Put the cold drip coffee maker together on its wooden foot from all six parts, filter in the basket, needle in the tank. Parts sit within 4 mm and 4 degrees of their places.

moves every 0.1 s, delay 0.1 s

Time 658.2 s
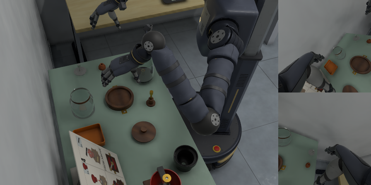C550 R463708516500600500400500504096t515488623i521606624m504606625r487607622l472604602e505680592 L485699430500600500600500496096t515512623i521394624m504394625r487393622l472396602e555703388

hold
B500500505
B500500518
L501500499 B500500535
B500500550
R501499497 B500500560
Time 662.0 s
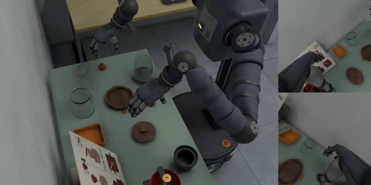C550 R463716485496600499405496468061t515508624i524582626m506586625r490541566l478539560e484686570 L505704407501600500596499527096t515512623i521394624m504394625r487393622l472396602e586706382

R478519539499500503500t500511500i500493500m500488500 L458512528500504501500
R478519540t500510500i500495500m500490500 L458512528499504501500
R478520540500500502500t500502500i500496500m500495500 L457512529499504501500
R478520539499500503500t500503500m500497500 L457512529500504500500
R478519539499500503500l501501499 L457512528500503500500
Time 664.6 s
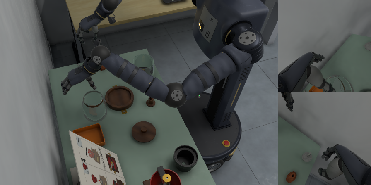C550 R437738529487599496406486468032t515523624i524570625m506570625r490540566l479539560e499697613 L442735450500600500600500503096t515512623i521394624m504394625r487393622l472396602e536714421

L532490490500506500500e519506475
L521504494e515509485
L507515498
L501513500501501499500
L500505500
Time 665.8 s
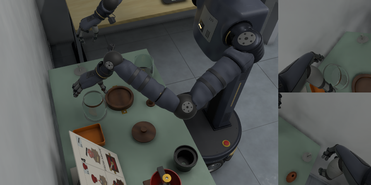C550 R438738528487599496406486468032t515523624i524570625m506570625r490540566l479539560e499697613 L451737448500600500600500497096t515512623i521394624m504394625r487393622l472396602e543719414

L502520499
L501520500
L501519500
L500514500
L500508500
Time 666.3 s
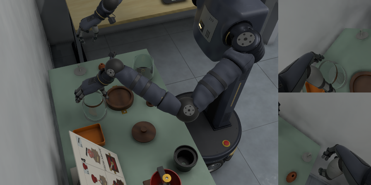C550 R438738528487599496406486468032t515523624i524570625m506570625r490540566l479539560e499697613 L451748447500600500600500497096t515512623i521394624m504394625r487393622l472396602e546724414

hold
L500500500
Lt500496501i500504501m500504500r500504500l500503502
Lt500489501i500512501m500512500r500512500l500509505
Li500513501m500512500r500512500
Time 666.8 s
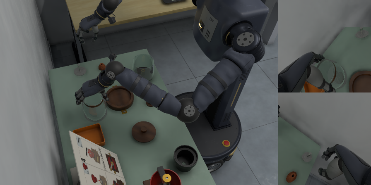C550 R438738528487599496406486468032t515523624i524570625m506570625r490540566l479539560e499697613 L451749447500600500600500497093t515507624i521400626m504399625r488398622l472399604e546724414

Lt500487500i500512500m500512500r500512500l501509504
Lt500488500i500502500m500512500r500512500l501510503
Lt500498500m500503500r500507500
Lt500490501i500504501m500501500r500502500l500502501
Lt500482501i500510501m500503500
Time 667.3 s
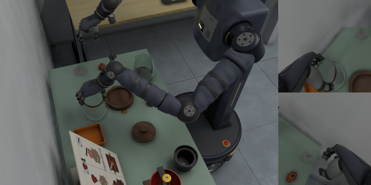C550 R438738528487599496406486468032t515523624i524570625m506570625r490540566l479539560e499697613 L451749447500600500600500497078t516501624i521407626m504407625r487413622l473412609e546724414

Lt500475500i499513501m500505500
Lm500507500
Li499513500r500501500
Lr500504500
hold
L500498500
L500491500
L501482500
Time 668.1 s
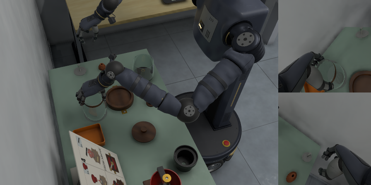C550 R438738528487599496406486468032t515523624i524570625m506570625r490540566l479539560e499697613 L451749447500600500600500497076t515499624i521407625m504407625r487413622l473410609e546723414

L503472502
L506466505
L514465512
L524469518
L532479523e503497494
